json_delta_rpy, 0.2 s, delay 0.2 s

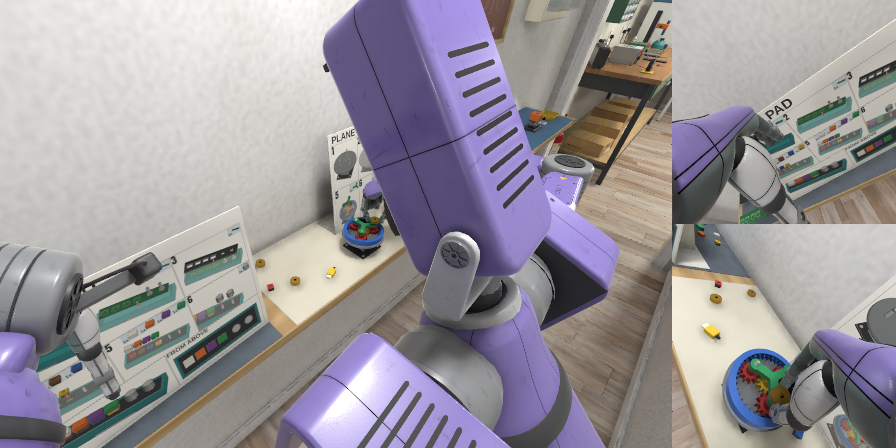R 441 -365 978, -1 0 -100, 88 48 0, 9, tips 14 30 124, 15 64 125, 7 44 66, -10 41 57. L 391 308 1173, 0 0 -100, -100 0 0, 96, tips 15 12 123, 21 -106 124, 4 -106 125, -13 -107 122. Base. Camera 33 302 1544, 50 -62 -61, -76 -65 3

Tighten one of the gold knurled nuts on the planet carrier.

{"right": {"position": {"x": -0.2, "y": 0.3, "z": 0.0}, "rotation": {"roll": -0.4, "pitch": 0.0, "yaw": -20.4}, "grip": 0.00, "thumb": {"thumb_x": 1.5, "thumb_y": 0.6, "thumb_z": -0.2}, "middle": {"middle_x": 0.1, "middle_y": 1.0, "middle_z": -0.3}, "ring": {"ring_x": 0.0, "ring_y": 1.6, "ring_z": -1.4}}}
